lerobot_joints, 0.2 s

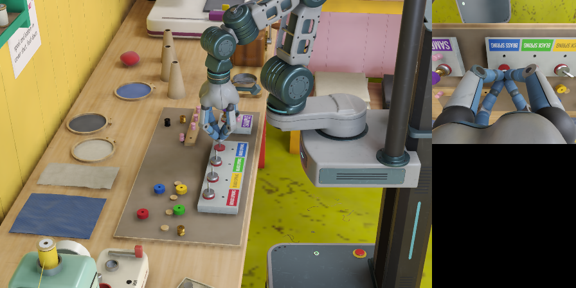R joints -8 -24 -20 136 0 63 -7, 408 140 84, 0 0 -100, 78 63 0, 8, tips 0 -13 155, 15 0 155, 0 14 156, -13 0 155. Torso joints 531. Base. Camera 366 1797 1096, 3 -84 -54, -100 -2 -1
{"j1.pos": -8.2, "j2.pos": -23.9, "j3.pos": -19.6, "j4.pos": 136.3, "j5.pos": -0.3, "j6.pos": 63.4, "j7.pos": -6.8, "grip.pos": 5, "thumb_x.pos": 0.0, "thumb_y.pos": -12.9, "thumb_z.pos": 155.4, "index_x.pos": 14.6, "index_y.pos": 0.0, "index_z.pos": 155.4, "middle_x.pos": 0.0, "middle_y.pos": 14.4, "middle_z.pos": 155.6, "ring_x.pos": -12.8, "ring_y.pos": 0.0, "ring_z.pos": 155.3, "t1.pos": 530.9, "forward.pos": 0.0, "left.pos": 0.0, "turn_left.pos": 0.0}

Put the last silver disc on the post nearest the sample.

{"j1.pos": -8.2, "j2.pos": -23.9, "j3.pos": -19.2, "j4.pos": 137.0, "j5.pos": -0.3, "j6.pos": 62.2, "j7.pos": -6.8, "grip.pos": 0, "thumb_x.pos": 0.0, "thumb_y.pos": -1.9, "thumb_z.pos": 149.4, "index_x.pos": -3.3, "index_y.pos": 0.0, "index_z.pos": 145.2, "middle_x.pos": 0.0, "middle_y.pos": -3.5, "middle_z.pos": 145.3, "ring_x.pos": 5.2, "ring_y.pos": 0.0, "ring_z.pos": 144.3, "t1.pos": 530.9, "forward.pos": 0.1, "left.pos": 0.0, "turn_left.pos": 0.0}
